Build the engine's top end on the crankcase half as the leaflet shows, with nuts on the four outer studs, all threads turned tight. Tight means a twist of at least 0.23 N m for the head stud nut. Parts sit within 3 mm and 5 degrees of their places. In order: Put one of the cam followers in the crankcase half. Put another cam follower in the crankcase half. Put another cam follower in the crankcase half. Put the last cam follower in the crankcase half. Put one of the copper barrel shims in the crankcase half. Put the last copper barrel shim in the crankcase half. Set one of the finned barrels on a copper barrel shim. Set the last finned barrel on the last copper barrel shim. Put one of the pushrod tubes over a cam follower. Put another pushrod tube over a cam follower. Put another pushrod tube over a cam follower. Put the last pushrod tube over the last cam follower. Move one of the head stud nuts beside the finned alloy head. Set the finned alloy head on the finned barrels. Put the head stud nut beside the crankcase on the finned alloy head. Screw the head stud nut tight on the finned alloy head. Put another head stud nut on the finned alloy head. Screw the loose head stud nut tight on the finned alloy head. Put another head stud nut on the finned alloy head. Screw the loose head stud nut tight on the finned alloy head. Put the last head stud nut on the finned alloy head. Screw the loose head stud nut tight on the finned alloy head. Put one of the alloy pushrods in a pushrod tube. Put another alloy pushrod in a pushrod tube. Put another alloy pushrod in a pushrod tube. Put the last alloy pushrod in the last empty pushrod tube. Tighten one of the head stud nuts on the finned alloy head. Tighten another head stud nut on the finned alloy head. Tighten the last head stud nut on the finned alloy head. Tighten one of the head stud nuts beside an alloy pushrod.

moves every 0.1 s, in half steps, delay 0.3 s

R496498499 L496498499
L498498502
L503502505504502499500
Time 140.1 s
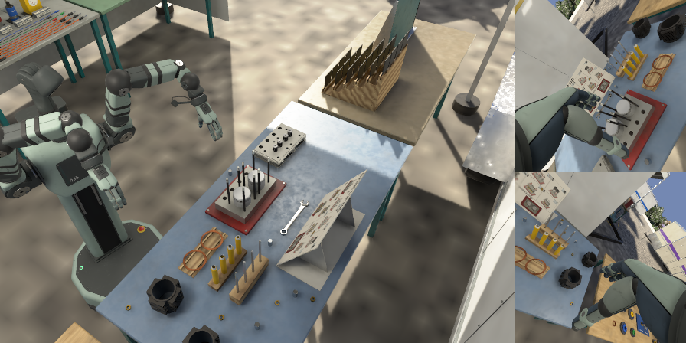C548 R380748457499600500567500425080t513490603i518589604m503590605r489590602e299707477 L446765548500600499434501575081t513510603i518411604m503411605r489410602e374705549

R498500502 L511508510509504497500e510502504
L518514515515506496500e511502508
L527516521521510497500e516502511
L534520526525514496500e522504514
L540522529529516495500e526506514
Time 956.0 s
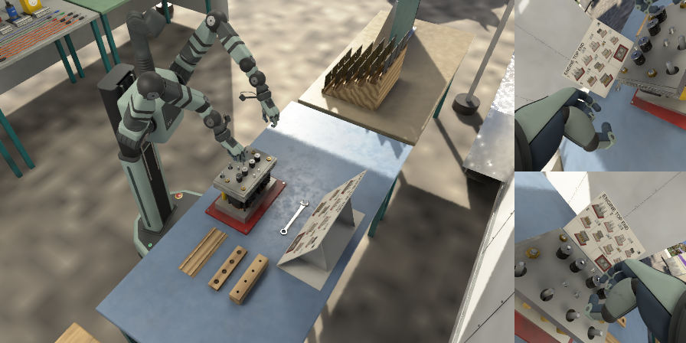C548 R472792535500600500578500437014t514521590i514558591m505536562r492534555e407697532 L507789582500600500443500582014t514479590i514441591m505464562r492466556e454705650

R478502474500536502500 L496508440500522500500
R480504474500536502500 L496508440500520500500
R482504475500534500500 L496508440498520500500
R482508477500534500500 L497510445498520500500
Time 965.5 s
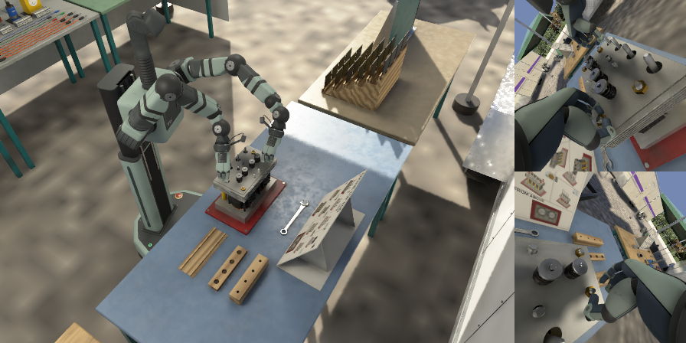C548 R463801521500600501500501400014t514521590i514558591m505536562r492534555e419704538 L504806549501600499546500589004t517473590i516451591m506462553r492465548e472736621

Lt499495498i500504498
Lt500501500i499500500r500501501
Li498499500
Lt500502500i499499500
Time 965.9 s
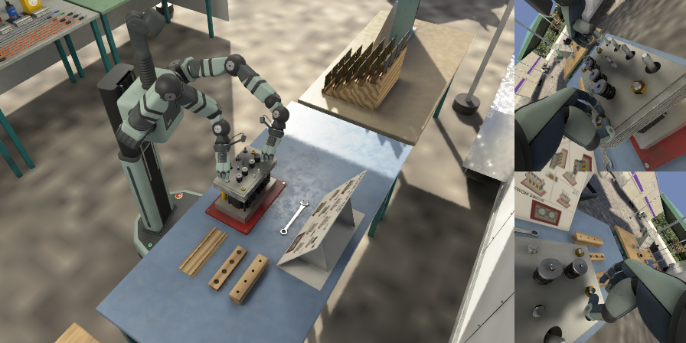C548 R463801521500600501500501400014t514521590i514558591m505536562r492534555e419704538 L504806549500600499546501589004t517473590i518452591m506462553r492464547e472737621

Lt499502500i500499499
Lt499504500i500497499
Lt498507501i499492499m500501503r500500502
Lt497507501i498491500m500500505r500501504
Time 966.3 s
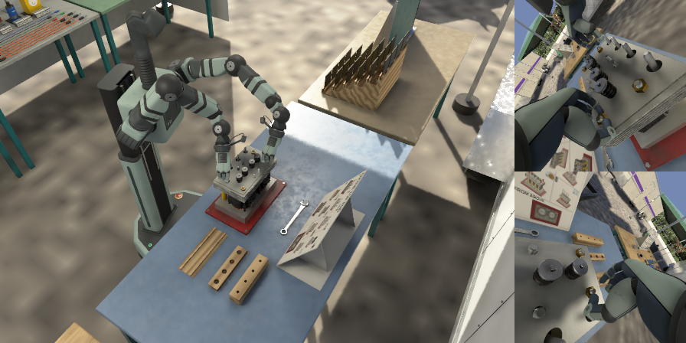C548 R463801520500600501500501400014t514521590i514558591m505536562r492534555e419704538 L505807549501600499546501589007t517475590i516449592m506462553r492465548e472737620

Lt497503500i498495501m500500505r500501505
Lt499499500m500500505r500500505
Lm500501504
Lt500498500i500501500m500501504
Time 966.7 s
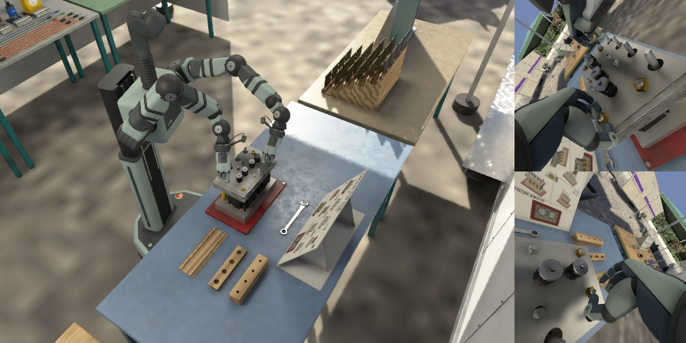C548 R463801521500600501500501400014t514521590i514558591m505536562r492534555e419704538 L505806549501600499545501589018t515482591i515441591m506462557r492466552e472737621

Lr500500501
hold
R498502500
R498512500498498500500
R496522499
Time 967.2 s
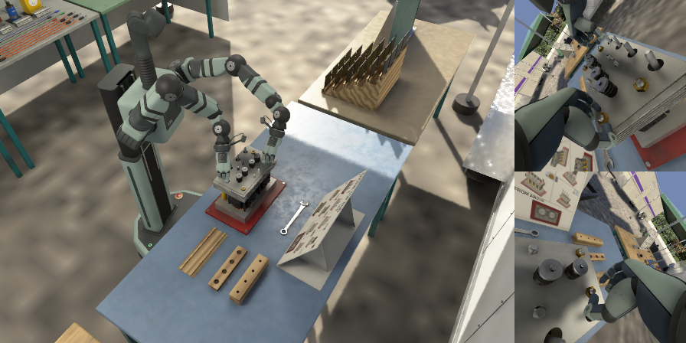C548 R463801521500600501500501400014t514521590i514558591m505536562r492534555e419704538 L505806549501600499545501589015t514480591i514442592m506464562r492466555e472737621

R496524499500498502500
R498518500t500501500i500498500
R498510502t500504500i500495500
hold
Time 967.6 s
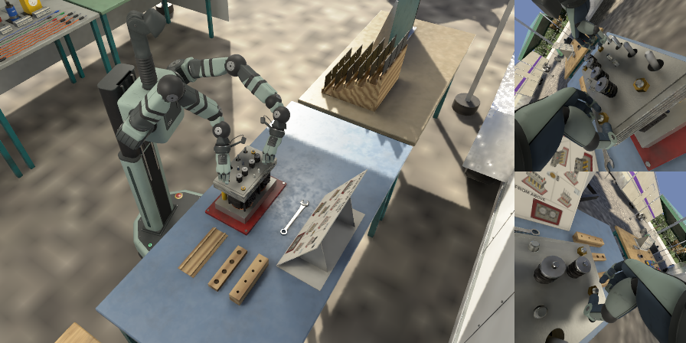C548 R463805520500600500501500400014t514521590i514558591m505536562r492534555e422706538 L505806549501600499545501589015t514480591i514442592m506464562r492466555e472737621

Rt500504500i500495500
Ri500495500
Rt500502500i500497500
Rt500499500i500499500
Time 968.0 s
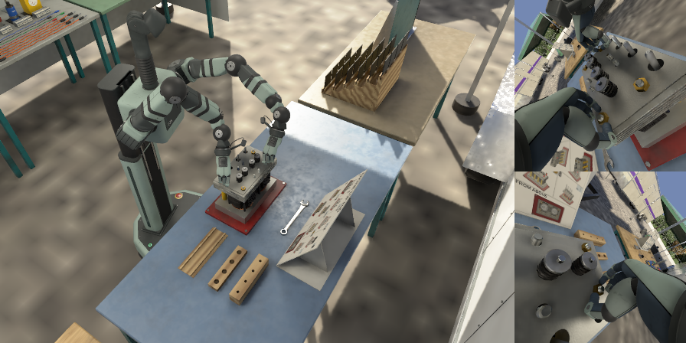C548 R463807520499600500502500400009t514524590i515554591m505536562r492534555e423707538 L505806549501600499545501589015t514480591i514442592m506464562r492466555e472737621

Rt500504498i501494497m500500499r500500499
Rt501511495i502488493m500500497r500500498
Rt502516492i503484490r500500497
Rm500500497
Rt502516492i503483490m500500497r500500498
R500498500500502500500r500500498
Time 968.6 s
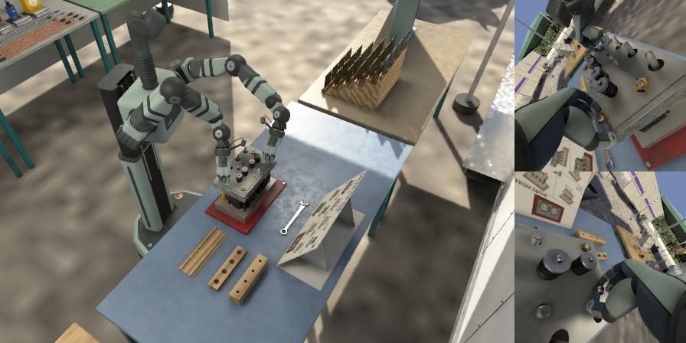C548 R463807520499600500502500400005t514526590i515552591m505536560r492534553e423707538 L505806549501600499545501589015t514480591i514442592m506464562r492466555e472737621

R500498500500518500500i502483490m500500497r500500498
R500500502500532500500r500500498
R500500502498540500500
R498500502498542500500m500500498r500500498
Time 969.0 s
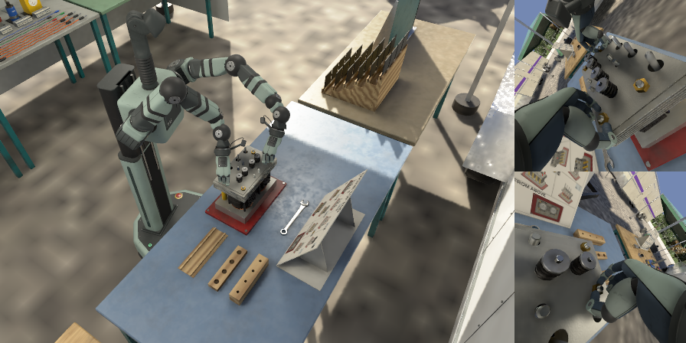C548 R463806520499600501496501400005t514526590i516551592m505537557r492534551e423707538 L505806549501600499545501589015t514480591i514442592m506464562r492466555e472737621

R497500504500540500500
R497500504500540500500t506516491m500501498r500501498
R495500503500542500500
R495500503500538500500
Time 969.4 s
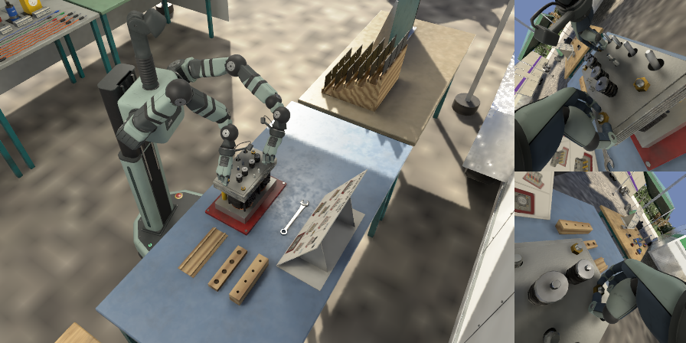C548 R463806520499600500466500406005t510526590i515551592m505537554r492534549e427711540 L505806549501600499545501589015t514480591i514442592m506464562r492466555e472736621

R497500504500524500500
Rt509517491r499501499
hold
hold
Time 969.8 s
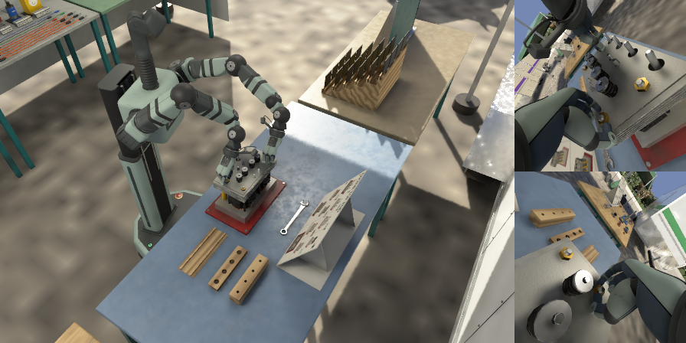C548 R463806520499600500443499418006t509526590i516551592m505537553r492535548e430714540 L505806549501600499545501589015t514480591i514442592m506464562r492466555e472736621

Rt507513494i502487493
Rt502505498i500495498
Rt499500500i499500500
R497500504t499499500i499501500
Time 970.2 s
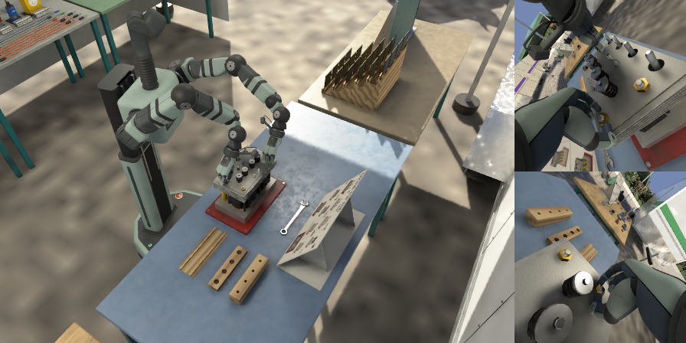C548 R463806520499600500443499418006t510526590i516551592m505537553r491536547e430715540 L505806549501600499545501589015t514480591i514442592m506464562r492466555e472736621

Rt500498500i500501500
Ri500501500
Rt500496500i500503500
Rt501495500i499507499m500499503r501499503
Rt503497500i499507499m500500505r501499504
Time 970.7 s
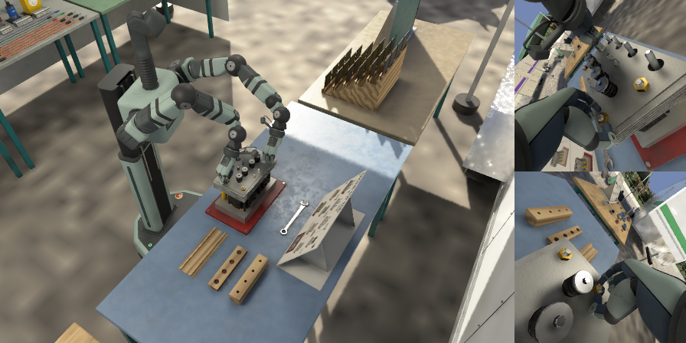C548 R463806520499600500443499418008t509525590i515553592m505537553r491536547e430715540 L505806549501600499545501589015t514480591i514442592m506464562r492466555e472736621

Rt504499500m500500505r500499504
Ri499500500m500500505r500499505
Rt502500500m500500504r500499505
Rm500500504
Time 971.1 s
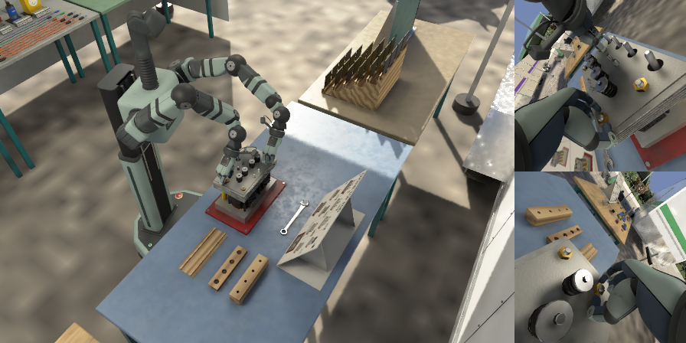C548 R463806520499600500443499418015t511520590i515559591m505537557r492535550e431715540 L505806549501600499545501589015t514480591i514442592m506464562r492466555e472736621

Rt501500500i500499500m500500502
hold
R498494502 L498496502
R498476502 L498476500
